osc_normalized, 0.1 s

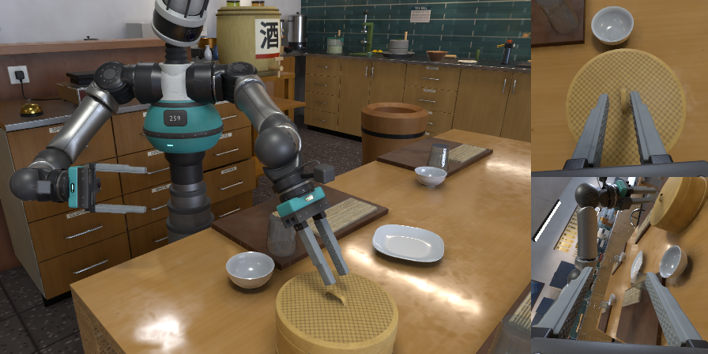R 455 12 216, 2 100 -4, 26 -5 -96, 68. L 635 384 149, 40 43 -81, 73 -68 -1, 27. Camera 1207 293 538, -93 -3 -36, -3 100 -1

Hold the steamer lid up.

[0.000, 0.000, 0.000, 0.000, 0.000, 0.000, -0.70, 0.008, -0.001, -0.042, -0.013, -0.002, -0.017, 0.33]
